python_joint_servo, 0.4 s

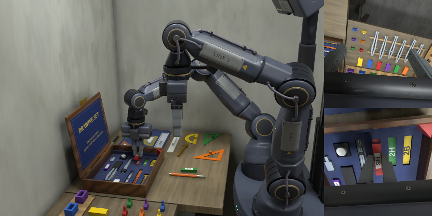R joints -3 45 22 73 -35 75 -48, 551 -106 48, -1 0 -100, -99 15 1, 13. L joints -4 5 4 62 -22 114 -1, 375 322 345, 0 0 -100, 0 100 0, 110. Torso joints 333. Base. Camera 340 1212 695, 8 -94 -33, -100 -8 -3
right.servo_j([-0.061, 0.784, 0.378, 1.279, -0.615, 1.313, -0.845])
right.gripper.move(0.013)
left.servo_j([-0.069, 0.083, 0.067, 1.085, -0.387, 1.992, -0.021])
left.gripper.move(0.110)
torso.move(0.333)
base.move(0.000, 0.000, 0.000)

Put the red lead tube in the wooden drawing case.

right.servo_j([-0.055, 0.797, 0.370, 1.299, -0.624, 1.278, -0.836])
right.gripper.move(0.008)
